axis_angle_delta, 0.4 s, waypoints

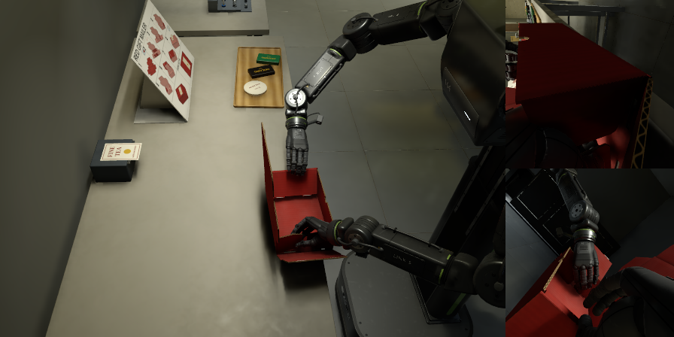R 447 -105 81, 9 42 -90, 0 90 43, 15, tips 17 41 96, 18 68 105, 4 68 105, -10 69 102, -23 73 92. L 475 119 27, 75 14 -65, -12 99 8, 0, tips 13 -35 103, 17 -44 105, 3 -43 105, -10 -42 102, -24 -40 92. Base. Camera 643 766 991, -5 -69 -72, -100 6 1

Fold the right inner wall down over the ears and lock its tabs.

right position: 0.2 -1.8 3.6; rotation: 0.83 0.17 -0.53 3.4; gripper: 7.3; thumb: -0.6 -5.0 0.6; index: 0.0 0.3 0.0; middle: 0.0 0.2 0.0; ring: 0.0 0.1 0.0; little: 0.0 0.1 0.0
left position: 0.1 0.9 -0.8; rotation: 0.01 0.08 1.00 1.4; thumb: 0.5 -3.7 -2.6; index: -0.1 2.3 -1.4; middle: 0.1 1.1 -0.6; ring: 0.1 0.4 -0.2; little: 0.1 0.1 -0.1
base: 0.0 0.0 0.0
